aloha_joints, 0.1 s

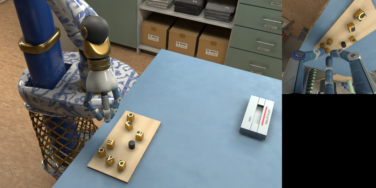R joints -17 -27 -61 123 -36 55 -28, 239 -334 966, 17 -30 -94, 98 2 17, 13, tips 0 -20 143, 10 6 142, -10 6 142. Torso joints 400. Base. Camera 504 -903 1604, -20 72 -66, 96 27 0
[-0.298, -0.469, -1.069, 2.148, -0.624, 0.954, -0.487, 0.09, 0.000, -0.020, 0.143, 0.010, 0.006, 0.142, -0.010, 0.006, 0.142, 0.400, 0.000, 0.000, 0.000]

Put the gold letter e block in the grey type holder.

[-0.332, -0.439, -1.142, 2.169, -0.636, 0.886, -0.503, 0.14, 0.000, -0.025, 0.146, 0.020, 0.012, 0.147, -0.021, 0.012, 0.147, 0.400, 0.000, 0.000, 0.000]
